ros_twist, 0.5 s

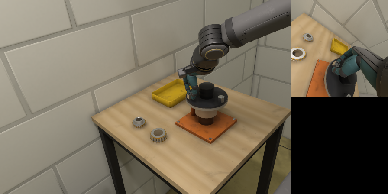R 471 84 128, -2 0 -100, 89 -45 -2, 10, tips 14 24 104, 13 56 105, 5 37 54. Base. Camera 67 562 504, 69 -52 -51, -65 -75 -12

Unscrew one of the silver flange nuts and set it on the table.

twist: {linear: {x: 0.000, y: 0.005, z: 0.000}, angular: {x: -0.01, y: -0.01, z: -1.75}}
gripper: {position: 0.008}
thumb: {thumb_x: -0.003, thumb_y: 0.005, thumb_z: 0.000}
index: {index_x: 0.000, index_y: -0.004, index_z: 0.000}
middle: {middle_x: 0.000, middle_y: 0.000, middle_z: 0.016}
cmd_vel: {linear: {x: 0.000, y: 0.000}, angular: {z: 0.000}}
